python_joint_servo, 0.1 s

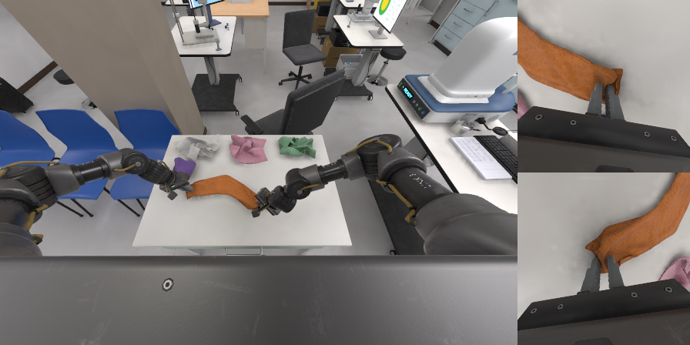R joints 64 14 -119 101 -28 -43 16, 417 -7 824, 29 36 -89, 57 68 46, 14. L joints 56 51 -91 88 -46 -9 -48, 488 328 824, 13 -28 -95, -22 93 -30, 8. Torso joints 871. Base. Camera 120 0 1553, 53 0 -85, 0 -100 0
right.servo_j([1.125, 0.251, -2.070, 1.765, -0.492, -0.743, 0.273])
right.gripper.move(0.014)
left.servo_j([0.978, 0.884, -1.583, 1.530, -0.799, -0.162, -0.841])
left.gripper.move(0.008)
torso.move(0.871)
base.move(0.000, 0.000, 0.000)

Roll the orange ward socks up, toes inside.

right.servo_j([1.145, 0.278, -2.064, 1.823, -0.538, -0.747, 0.307])
right.gripper.move(0.037)
left.servo_j([0.985, 0.913, -1.578, 1.549, -0.808, -0.151, -0.845])
left.gripper.move(0.034)
